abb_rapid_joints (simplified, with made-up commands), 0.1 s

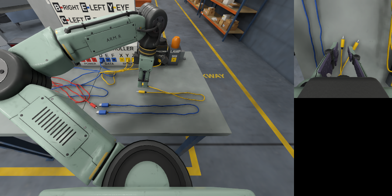R joints -64 113 70 118 -115 -101 -148, 606 20 81, 0 14 -99, 100 -1 0, 28. Torso joints 565. Base. Head 0 52. Camera 231 0 428, 62 0 -78, 0 -100 0
MoveAbsJ [-64.1,113.4,70.4,118.4,-115.5,-101.4,-148.3], v10, fine, tool0;
g_MoveTo 27.9;
Set_torso [564.9];
Set_base [0.0,0.0,0.0];
Set_head [0.0,51.7];

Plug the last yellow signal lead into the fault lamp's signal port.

MoveAbsJ [-64.9,112.2,71.4,119.8,-114.2,-100.7,-148.3], v150, fine, tool0;
Set_base [0.0,0.1,0.0];
